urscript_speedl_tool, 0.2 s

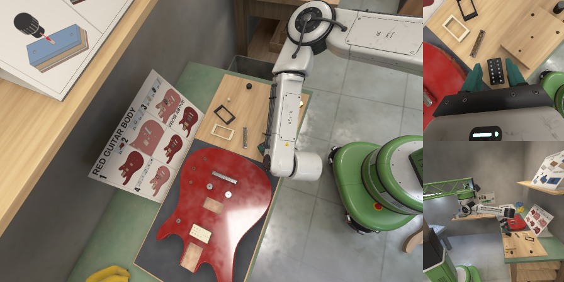R 76 742 259, -28 79 55, 89 0 45, 52. Base. Camera 1678, -17 92 36, 98 18 0

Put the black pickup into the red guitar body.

speedl(in_tool([-0.046, -0.001, 0.059, 0.00, 0.00, 0.00]), a=5)
rq_move(114)
set_base([0.000, 0.000, 0.00])
